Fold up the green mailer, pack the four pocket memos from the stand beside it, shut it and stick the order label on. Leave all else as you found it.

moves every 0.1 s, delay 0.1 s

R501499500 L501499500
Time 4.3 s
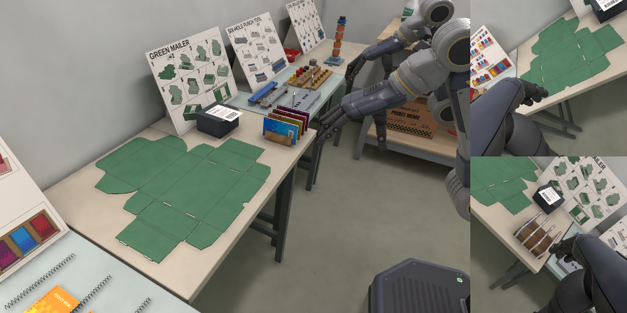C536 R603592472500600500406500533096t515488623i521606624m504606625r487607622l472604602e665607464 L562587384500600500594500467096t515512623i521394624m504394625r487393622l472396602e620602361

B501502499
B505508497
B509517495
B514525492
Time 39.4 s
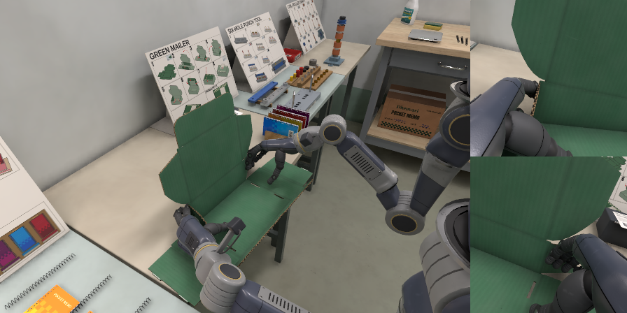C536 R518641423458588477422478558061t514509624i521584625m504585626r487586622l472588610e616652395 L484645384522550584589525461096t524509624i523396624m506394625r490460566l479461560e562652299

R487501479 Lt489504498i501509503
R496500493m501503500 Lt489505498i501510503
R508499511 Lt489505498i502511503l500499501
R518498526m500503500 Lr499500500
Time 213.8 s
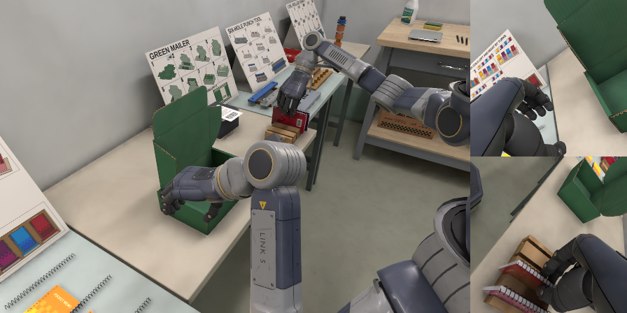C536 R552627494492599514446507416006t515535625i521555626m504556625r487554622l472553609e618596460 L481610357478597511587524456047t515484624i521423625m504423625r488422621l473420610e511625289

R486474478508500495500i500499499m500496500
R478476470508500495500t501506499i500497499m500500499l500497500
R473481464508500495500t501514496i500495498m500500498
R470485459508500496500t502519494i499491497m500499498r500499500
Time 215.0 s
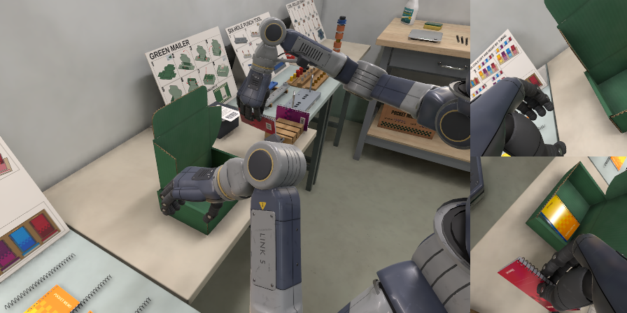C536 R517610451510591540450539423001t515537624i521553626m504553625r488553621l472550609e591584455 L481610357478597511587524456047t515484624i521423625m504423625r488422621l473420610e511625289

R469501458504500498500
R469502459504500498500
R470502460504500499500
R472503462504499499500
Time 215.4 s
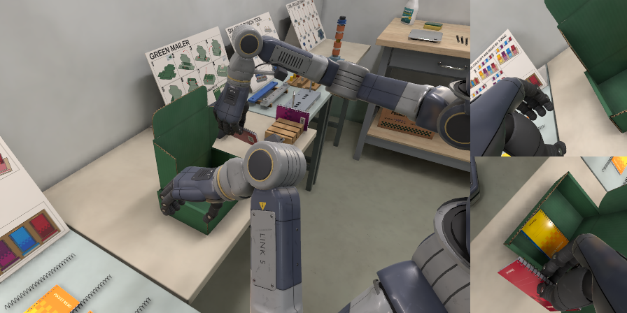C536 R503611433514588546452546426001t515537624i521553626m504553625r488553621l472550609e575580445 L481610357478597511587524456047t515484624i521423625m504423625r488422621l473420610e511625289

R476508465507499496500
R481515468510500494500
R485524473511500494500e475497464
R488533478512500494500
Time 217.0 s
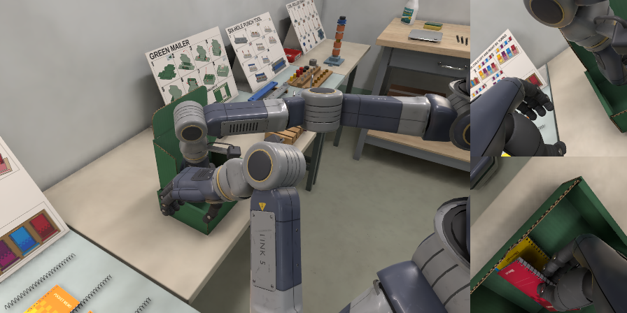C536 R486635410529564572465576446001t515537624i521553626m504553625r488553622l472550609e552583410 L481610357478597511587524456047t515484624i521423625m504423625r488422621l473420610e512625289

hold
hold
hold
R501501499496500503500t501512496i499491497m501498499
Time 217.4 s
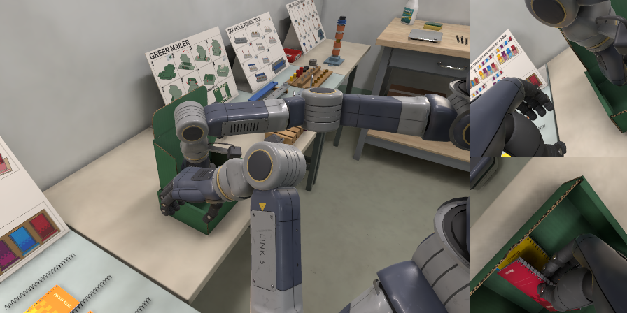C536 R487636411529564571465576446001t515537624i521553626m504553625r488553622l472550609e552583411 L481610357478597511587524456047t515484624i521423625m504423625r488422621l473420610e512625289

R500503498491500506500t500504499i500497499m500499500r500499500
R500503498488500507500t500499500i500501500m500501500r500501500l500501500
R499503496487500508500t500499500i500503500m499502500r500502500l500502500
R499504495487500508500t500498500i500504500m500504500r500503500l500503500e511508521
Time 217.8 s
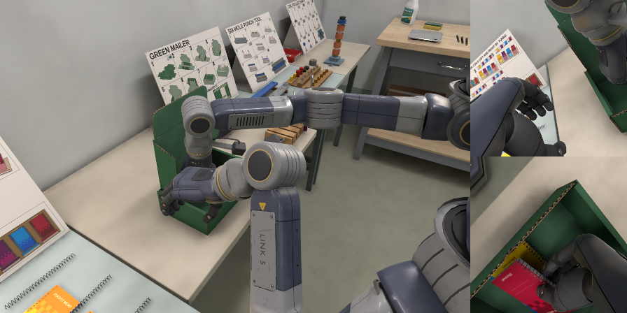C536 R486637409523575562459565436004t515534625i522554626m504554625r488555622l472551609e554585417 L481610357478597511587524456047t515484624i521423625m504423625r488422621l473420610e512625289

R499504495487501508500t500497500i500504500m500504500r500504500l500505500
R499503496487501508500t501490499i500512499m500508500r500514500l501514500
R499502497487500508500t501479499i499517500m501522500r500519499l499521501
R499501498488500508500t500484499i499514499m501518499r500512499
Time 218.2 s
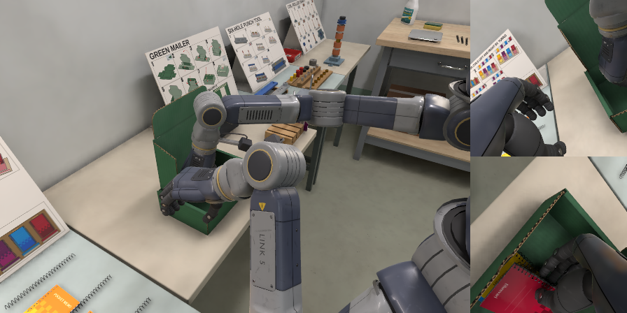C536 R484640407513588546452546426020t515527625i522563626m504562625r488566623l472561609e559590426 L481610357478597511587524456047t515484624i521423625m504423625r488422621l473420610e511625289

R500502497488500507500t500493500i500510500m500511500r500507499l500511500
R500502497487500507500t500501500l501507499
R500498498488500507500t500503500m500499500
R504481500492500505500i500501500m500499500
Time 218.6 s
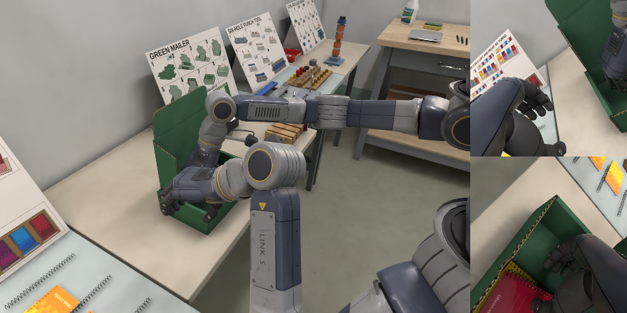C536 R483641405503596529447526419045t515516624i521576626m504577625r488576622l472577609e565596432 L481610357478597511587524456047t515484624i521423625m504423625r488422621l473420610e511625289

R509463501e506488511
R512459505499500501500e505483512
R515464510499500501500e507486513
R518470516
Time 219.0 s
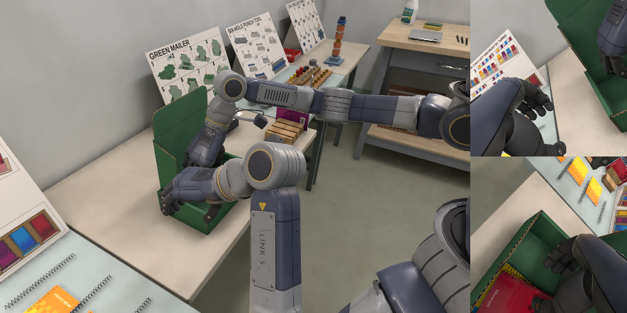C536 R486626406498597524446519418044t515517624i521576626m504576625r488577622l473579609e569593437 L481610357478597511587524456047t515484624i521423625m504423625r488422621l473420610e511625289

R521474522498500500500
R525479529498500500500
R528483534499500501500
R530488538499500501500e526501520
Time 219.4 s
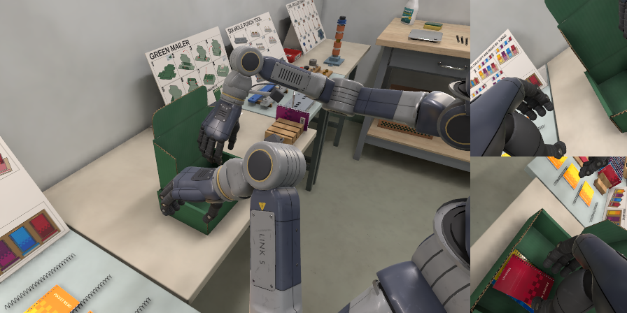C536 R496616417497598522446517417044t515517624i521576626m504576625r488577622l473579609e576591444 L481610357478597511587524456047t515484624i521423625m504423625r488422621l473420610e511625289

R531492541e528501519
R532495542499499500500e529503517
R531497542498499500500e528505514
R531499543e528504512
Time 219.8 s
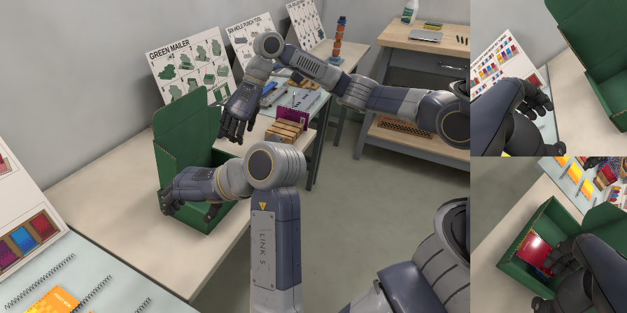C536 R510613434496598520447515417044t515517624i521576626m504576625r488577622l473579609e589592453 L481610357478597511587524456047t515484624i521423625m504423625r488422621l473420610e511625289

R531500543499500500500e528502511
R530500543
R530501543499500500500
R530503543
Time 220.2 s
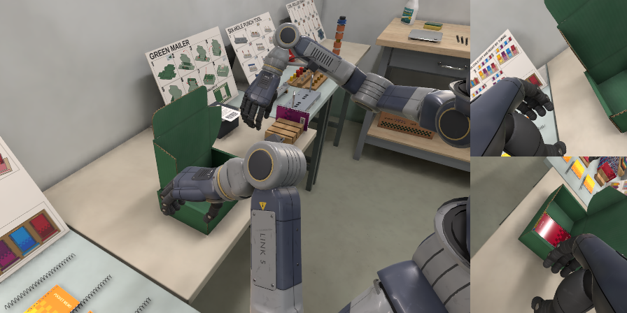C536 R523613453495598518447513416044t515517624i521576626m504576625r488577622l473579609e601594457 L481610357478597511587524456047t515484624i521423625m504423625r488422621l473420610e511625289

R530504543499500500500
R530504542e519496505
R529504542500501501500e518494505
R529504543500500501500e514492504
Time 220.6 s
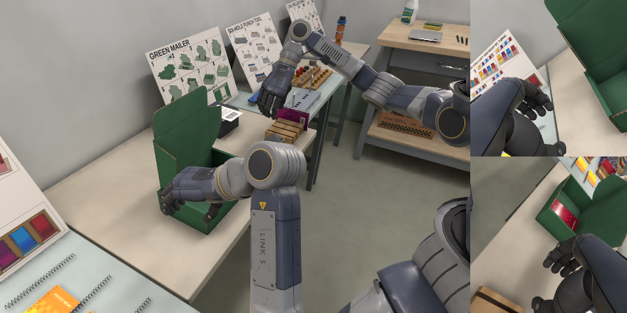C536 R536615472494598516447511416044t515517624i521576626m504576625r488577622l473579609e611594459 L481610357478597511587524456047t515484624i521423625m504423625r488422621l473420610e511625289

R529506543499500500500
R529508542499500500500
R528509540499500501500
R523511532499500501500
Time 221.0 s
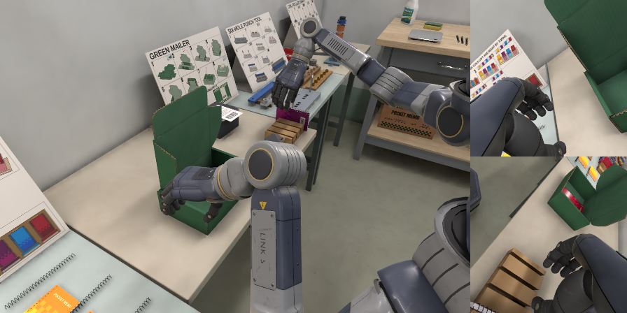C536 R549618491493599514446509416044t515517624i521576626m504576625r488577622l473579609e616591461 L481610357478597511587524456047t515484624i521423625m504423625r488422621l473420610e511625289

R516513523
R508509511500500500500
R502502502
hold
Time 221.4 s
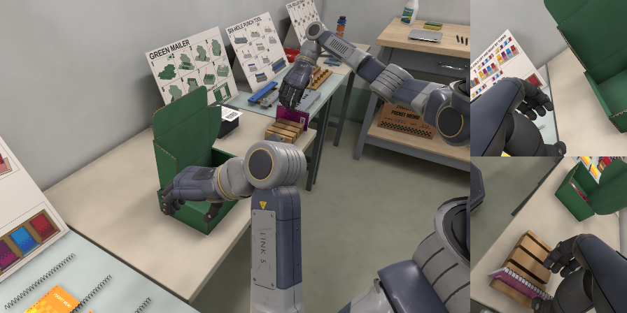C536 R555623500492599513446507416044t515517624i521576626m504576625r488577622l473579609e616589461 L481610357478597511587524456047t515484624i521423625m504423625r488422621l473420610e511625289

hold
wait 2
R500499498
hold
R500499498
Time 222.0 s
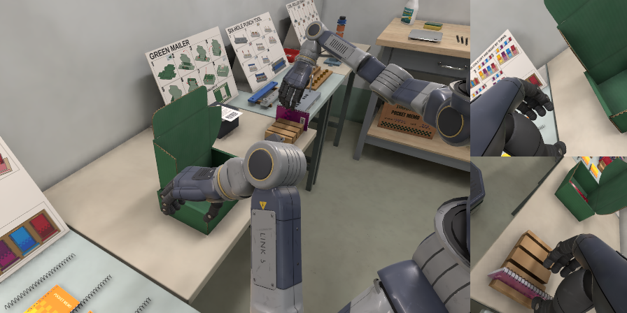C536 R555623500492599513446507416044t515517624i521576626m504576625r488577622l473579609e616589461 L481610357478597511587524456047t515484624i521423625m504423625r488422621l473420610e511625289

hold
hold
R501505500t500504500i500495500m500496500r500496500l500496500
R501512501t500505500i500494500m500495500r500495500l500495500
R501515502i500494500m500495500r500495500l500495500
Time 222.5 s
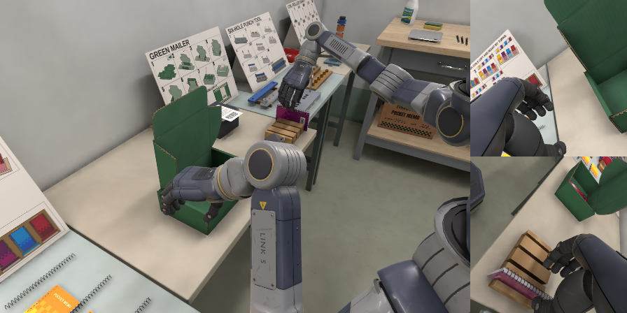C536 R555624500492599513446507416042t515518624i521575626m504575625r488576622l473578609e616590461 L481610357478597511587524456047t515484624i521423625m504423625r488422621l473420610e511625289

R501514502500499501500t500504500i500494500m500495500r500495500l500495500
R501514501i500494500m500495500r500495500l500495500
R501513501t499503500i500494500m500495500r500495500l500495500
R501507500t499504500i500494500m500495500r500495500l500495500
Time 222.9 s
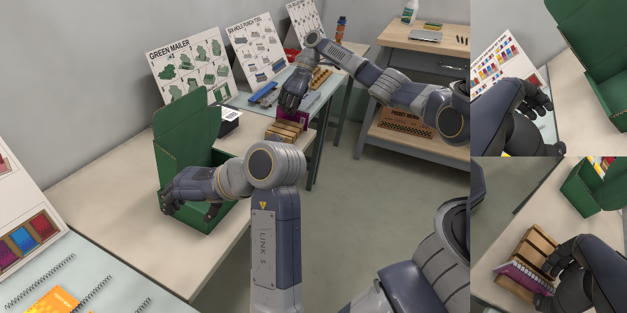C536 R555631501491599513447506415029t516523624i521567626m504569625r488569622l473571609e615592461 L481610357478597511587524456047t515484624i521423625m504423625r488422621l473420610e511625289

R501501500t500504500i500494500m500495500r500495500l500495500
Rt500504500i500494500m500495500r500495500l500495500
Rt500504500i500494500m500495500r500495500l500495500
R501499499t500504500i500494500m500495500r500495500l500495500
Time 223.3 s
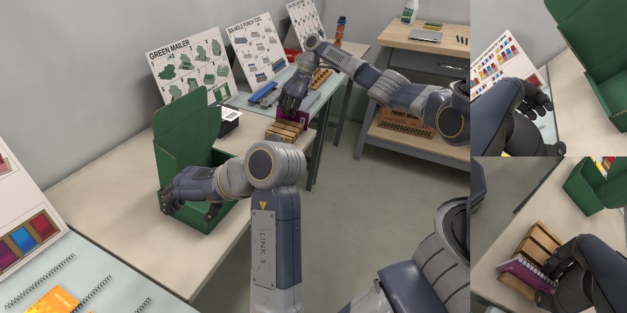C536 R555633502491599513447506415018t515528624i521560626m504562625r488563622l473565609e615593460 L481610357478597511587524456047t515484624i521423625m504423625r488422621l473420610e511625289

R501499500t500504500i500493500m500495500r500495500l500495500
Rt500505500i500494499m500495500r500495500l500495500
R501497499t500505500m500495500r500495500l500495500
R501486499t500505500m500495500r500495500l500495500
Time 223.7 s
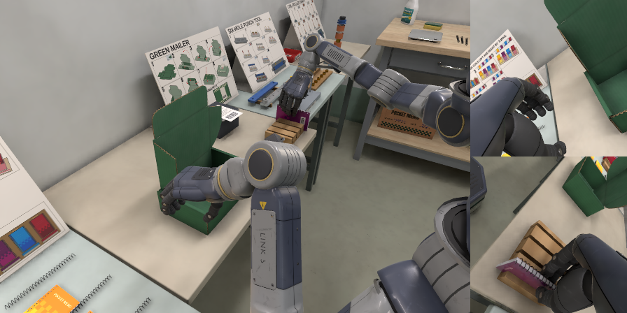C536 R555633502491599513447506415007t515532624i521553626m504556625r488557622l473559609e615593460 L481610357478597511587524456047t515484624i521423625m504423625r488422621l473420610e511625289

R500473498501500500500t500503499i499496499m500499499r500492500l500492500e499485503
R497469492504500498500t501509497i499492498m500499499e502485504
R492471485506500496500t502516494i499489496m500498498r500496499
R484474475508500495500t502517493i499489495r500497499
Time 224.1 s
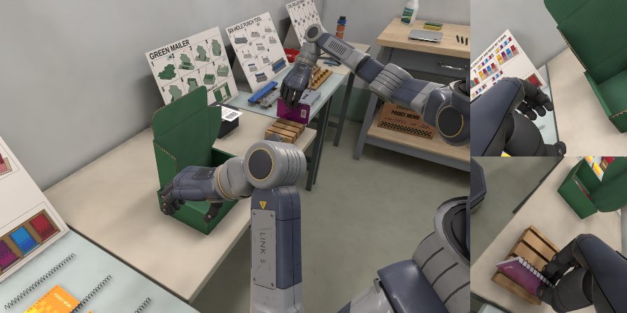C536 R555624501493599515447509416003t515534624i521552626m504553625r487549622l472550609e616588461 L481610357478597511587524456047t515484624i521423625m504423625r488422621l473420610e511625289

R476476466509500495500t501518494i498487495m500496499
R471481460508501495500r501497498
R469486457507501496500t501516495r501496498e486498498
R468490456506500496500t501517494m501498499r501497499e481496497
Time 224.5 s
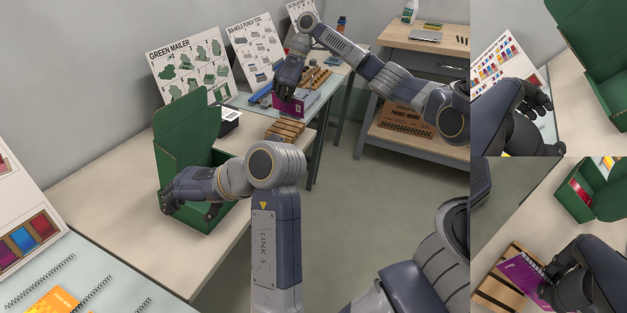C536 R545614489501596527448524418001t515535624i520551626m504551624r487548622l473549609e614588461 L481610357478597511587524456047t515484624i521423625m504423625r488422621l473420610e512625289

R468493455505500496500m501499499r500499499e476497495
R468495455505500497500e473496494
R468496455504500498500e472494493
R468497456504500498500
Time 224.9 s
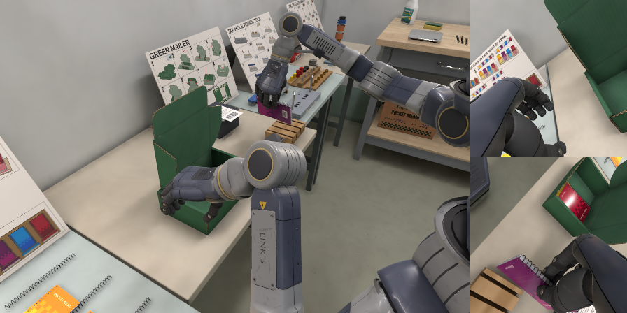C536 R531611470506593536450534421001t515535624i520551626m504551624r487548622l473549609e604586460 L481610357478597511587524456047t515484624i521423625m504423625r488422621l473420610e512625289

R468498456504500498500
R468499455504500498500
R468500455504500498500
R468501456503500498500e463490479
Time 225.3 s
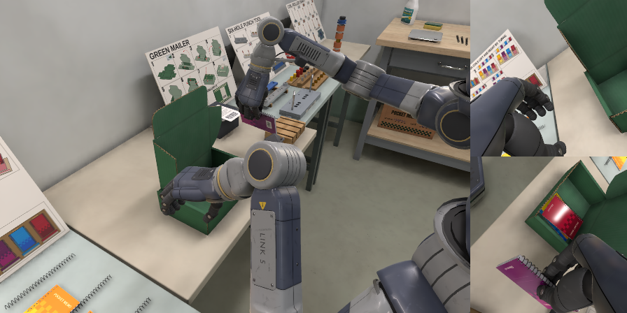C536 R516610451510590541451541423001t515535624i520551626m505551624r487549621l473549609e590583455 L481610357478597511587524456047t515484624i521423625m504423625r488422621l473420610e511625289

R468501456503500499500e465488477
R469501457503500499500
R470502458504500498500
R473506461506500497500
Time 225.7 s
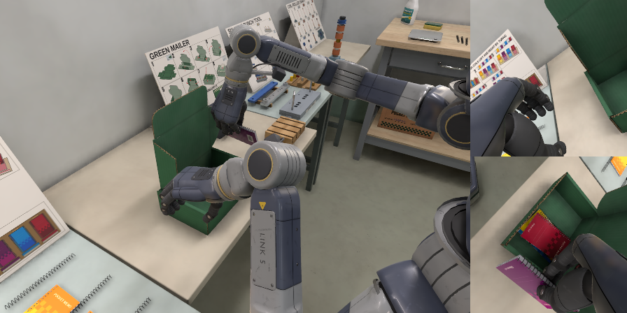C536 R501611432513588546452546425001t515535624i520551626m505551624r487549622l473549609e574579445 L481610357478597511587524456047t515484624i521423625m504423625r488422621l473420610e512625289

R477510464509500496500
R481519469511500494500
R485529474512500493500
R489538481512499493500
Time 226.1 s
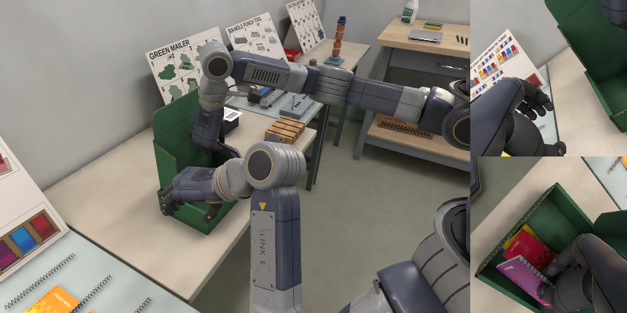C536 R490616417520580556456559432001t515535624i520551626m505551624r487549622l473549609e560577428 L481610357478597511587524456047t515484624i521423625m504423625r488422621l473420610e512625289

R492541487512499494500
R496533493510500495500
R499520496507500496500
R501508498504500498500
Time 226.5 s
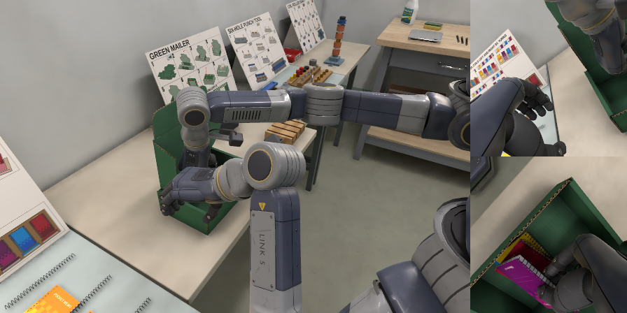C536 R486631411528567569463574443001t515535624i520550626m505551624r487549622l473549609e552581413 L481610357478597511587524456047t515484624i521423625m504423625r488422621l473420610e512625289

hold
hold
hold
hold
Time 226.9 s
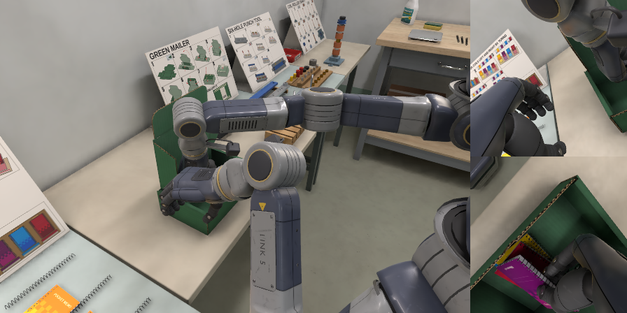C536 R486634411529564572465577446001t515535624i520550626m505551624r487549622l473549609e551582409 L481610357478597511587524456047t515484624i521423625m504423625r488422621l473420610e512625289

R502500501
Rt501518494i500489496
R502500501
hold
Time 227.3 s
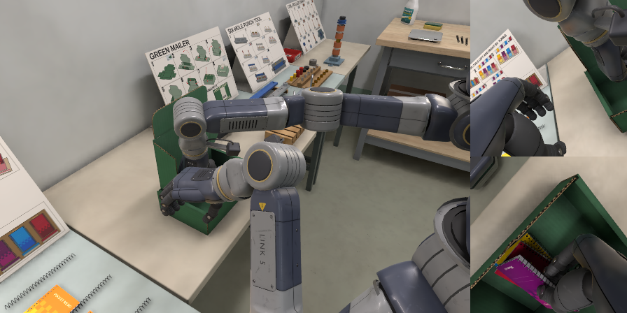C536 R486634411529564571465576446001t515535624i520551626m505551624r487549622l473549609e551582410 L481610357478597511587524456047t515484624i521423625m504423625r488422621l473420610e512625289

hold
R502501500495500503500t501514495i500492497r501499500 Lt500496500i500504500m500504500r500504500l500502500
R501502499491500506500t500505499i500497499m500499500r500499500e507502521 Lt500495500m500505500r500505500l500503500
R501503498489500507500t500499500i500501500m500501500r500501500l500501500 Li500504500m500505500r500505500l500503500
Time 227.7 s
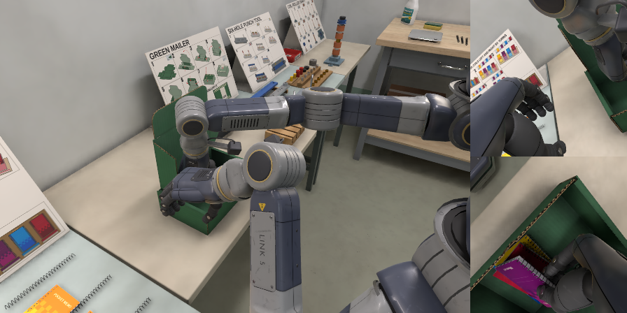C536 R486634411527568568463573442001t515534624i521550626m505551624r487550622l473549609e552583412 L481610356478597511587524456043t515482624i521425625m504425625r488424621l473421610e512625289

R500503496487500508500t500499500i500503501m500502500r500502500l500502500 Lt500496500i500504500m500505500r500505500l500503500
R499503496487500508500t500498499i500508502m500504500r500504500l500504500 Li500504500l500504500
R499502497487500508500t501498499i500507501m500505500r500504500l500505500 Lt500497500
R499502496487500508500t501491499i499517498m500514500r499519500l499515500 Li500501500l500503500
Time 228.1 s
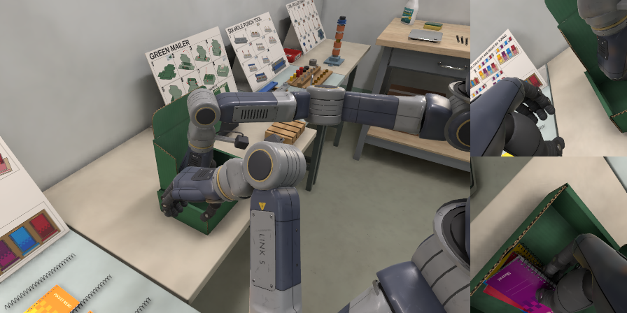C536 R485636409518582555455556431009t514530625i521555627m505554624r487553622l473552609e557586422 L481610357478597511587524456033t516478624i521430625m504430625r488430621l473426610e511625289

R499502497487500508500t501481499i500525497m500519501r500526498l499524500 Lt500493499i500503499m500502499
R499501497487500508500t501484500i500523496m500515501r501519498l500518501 Lt500499500i500501500m500501500
R500501497487500507500t500493500i500511499m500512501r501510499l500512500 Lt500495500i500503500m500501500
R500502498487500507500t500502500r501502501l501506499 Lt499502501i500499501m500499501
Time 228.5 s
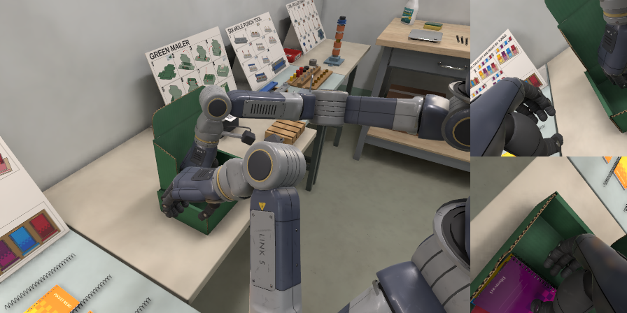C536 R483638407507592538449536422047t515513624i521578624m504572625r487577621l472575610e562592429 L481610357478597511587524456027t516474624i521432625m504432625r488430621l473428610e511625289

R500498498488501507500i500498501 Lm500499500
R505484499488506505500e512505513 Li500498500
R510470500487510501500l500501500e511497514
R513466503487513499500
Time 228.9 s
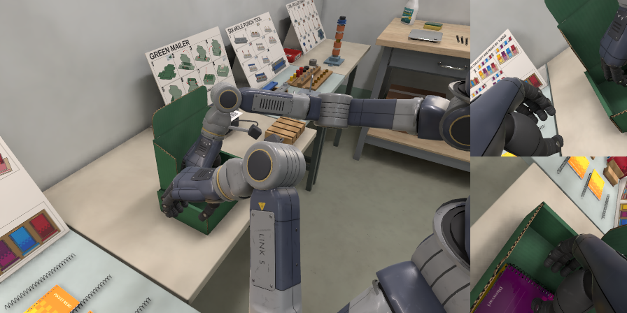C536 R484634405501598519442516420046t515516624i521577625m504577626r488578622l473579609e568597435 L481610357478597511587524456029t515475625i521431625m504431625r488430621l473428610e511625289

R515468506487513499500
R516472510487513498500
R518476512487513498500
R519479514487513498500
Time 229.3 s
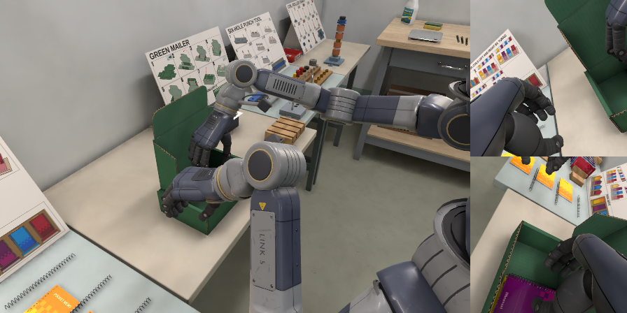C536 R490620408504600499428502431046t515516624i521577625m504577626r488578622l473580609e574597441 L481610357478597511587524456030t515475625i521431625m504431625r488430621l473428610e511625289

R520481516487513499500
R520484519487513499500
R521487521487513498500e525510512 L503500503
R521489523487513498500e526510511 L510500520500501500500
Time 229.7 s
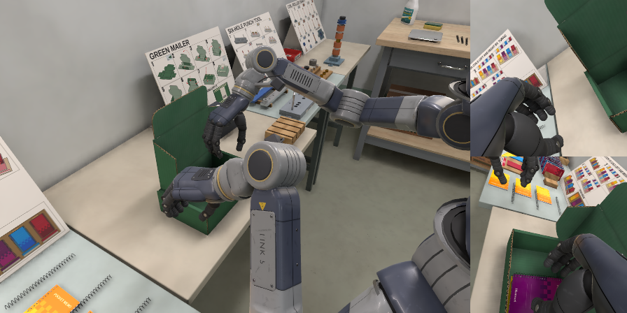C536 R499613414503598478415491448046t515516624i521577625m504577626r488578622l473580609e584601447 L481610357478597511587524456030t515475625i521431625m504431625r488430621l473428610e511625289

R520491524487513499500e525512509 L517502539500502500500
R519493525487513499500 L520507547500502500500
R519494526487513498500 L520514547500502500500
R518497526487513498500 L518521544500502500500e503502524
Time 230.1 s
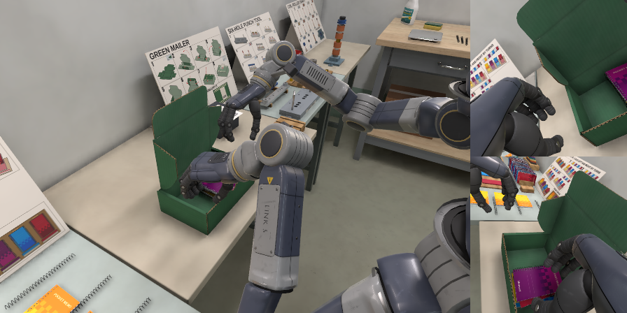C536 R507609424498591459406484469046t515516624i521577625m504577626r488578622l473580609e596607451 L488612373479597511586524454030t515475625i521431625m504431625r488430621l473428610e509623299

R516498526487513499500 L516526539500502500500
R513499527487513499500 L513527531501502500500
R511500527487513498500 L509526523501502500500
R509501526487513498500 L505524512
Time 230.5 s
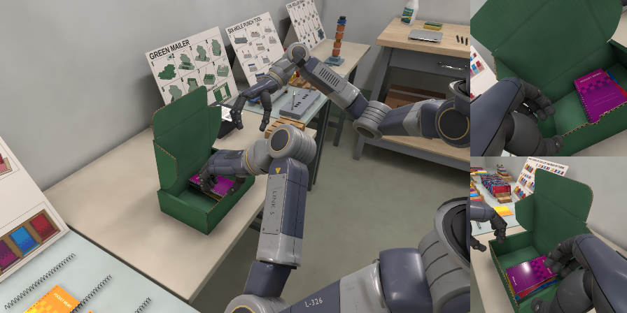C536 R513608436490581443402482492046t515516624i521577625m504577626r488578622l473580609e605613451 L495623389479597512584524452030t515475625i521431625m504431625r488430621l473428610e512625308

R507502526487513499500 L502522503
R503503525487513499500e511507498 L500521499
R500504524488513499500 L500519498
R496504523488514499500 L500512498e503504493
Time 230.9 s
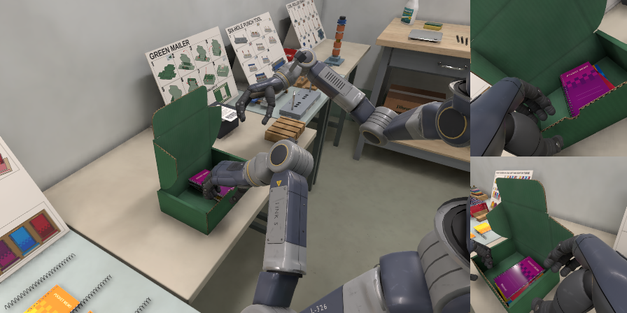C536 R515609447478569431402484515046t515516624i521577625m504577626r488578622l473580609e611617450 L495633392480597512584524451030t515475625i521431625m504431625r488430621l473428610e516630307

R492504522487514499500
R488504521488512499500
R483504520489511499500
R472506520492508499500
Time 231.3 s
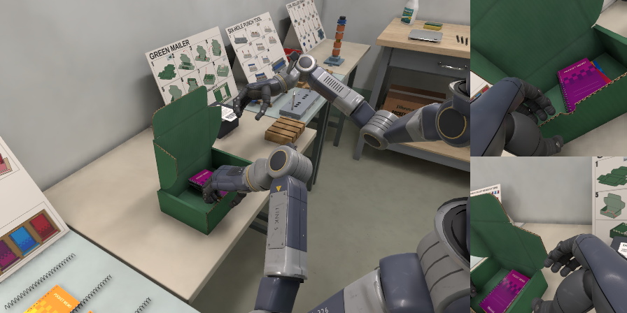C536 R510610457465555424407490536046t515516624i521577625m504577626r488578622l473580609e611620448 L495635391479597512584524451030t515475625i521431625m504431625r488430621l473428610e517631305

R462510522496505499500
R456511519497505500500
R456511513496505500500
R462509503496505499500e470482496
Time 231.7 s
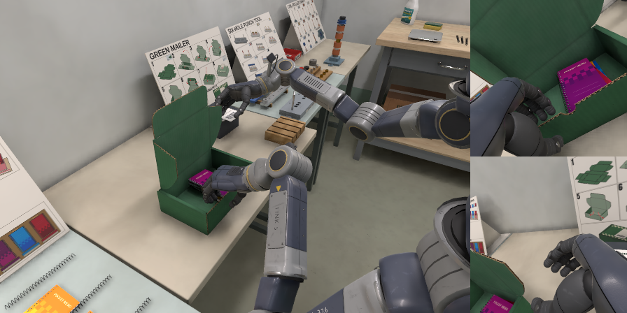C536 R494615467459549423411495544046t515516624i521577625m504577626r488578622l473580609e599613449 L495635392479597512584524451030t515475625i521431625m504431625r488430621l473428610e517631305

R468507492496506499500e480492494
R475507479496506500500e491508490
R481507470496506500500e499517489
R490504479
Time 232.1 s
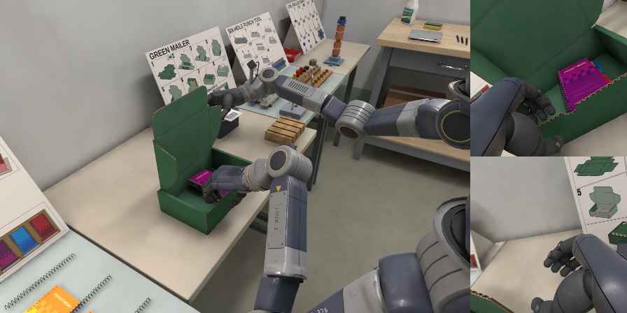C536 R480618462453544423414499551046t515516624i521577625m504577626r488578622l473580609e590611446 L495635391479597512584524451030t515475625i521431625m504431625r488430621l473428610e517631305

R498501491499501500500
hold
R501499500
hold
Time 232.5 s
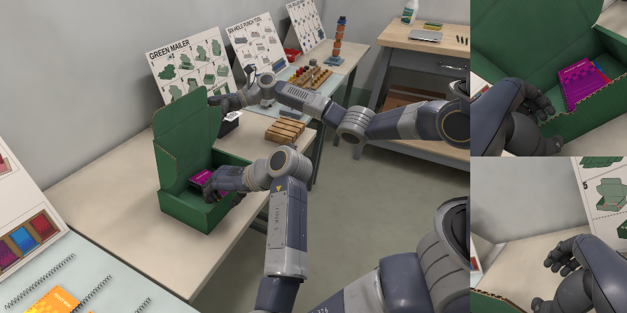C536 R478619459452542423415500553046t515516624i521577625m504577626r488578622l473580609e591614444 L495635391480597512584524451030t515475625i521431625m504431625r488430621l473428610e517631305

hold
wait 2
R500499498
L500499498
hold
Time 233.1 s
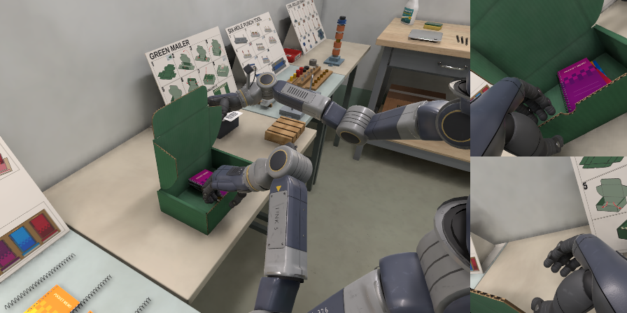C536 R478619458452542423415500553046t515516624i521577625m504577626r488578622l473580609e591614444 L495635391480597512584524451030t515475625i521431625m504431625r488430621l473428610e517631305

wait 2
Lt500494500i500504500m500505500r500505500l500505500
hold
Lt500494500i500504500m500505500r500505500l500505500
Lt500495500i500504500m500505500r500505500l500506500
